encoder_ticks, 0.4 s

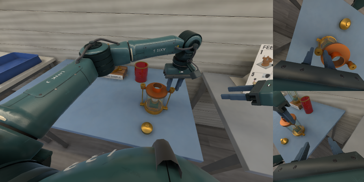R joints 24 71 -14 110 -81 62 -28, 485 -298 193, 49 58 -65, 76 -65 0, 63. L joints 93 -3 -86 64 -89 95 -99, 492 -74 169, -1 0 -100, -24 97 1, 32. Torso joints 359. Base. Head 13 44. Camera 109 18 490, 70 16 -70, 22 -98 0
2326,2854,1893,3299,1125,2752,1732,63,3104,2013,1074,2771,1037,3134,922,32,359,0,0,2048,2194,2549

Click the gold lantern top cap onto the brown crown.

2327,2854,1893,3299,1125,2752,1732,63,3119,2060,1119,2832,1084,3152,1021,32,359,0,0,2048,2194,2549
